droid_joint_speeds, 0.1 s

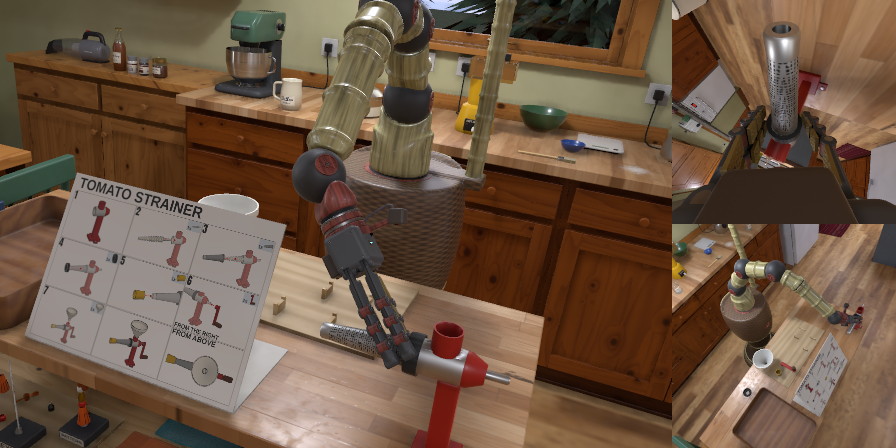R joints -4 35 33 61 65 44 40, 824 233 164, 32 65 -69, -91 1 -41, 57. Torso joints 248. Base. Camera 1537 370 641, -87 -31 -39, -37 93 9

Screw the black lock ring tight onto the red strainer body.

[0.03, 0.82, -0.75, -0.61, -0.89, 1.08, 1.61, 0.64, 0.000, 0.000, 0.000, 0.00]
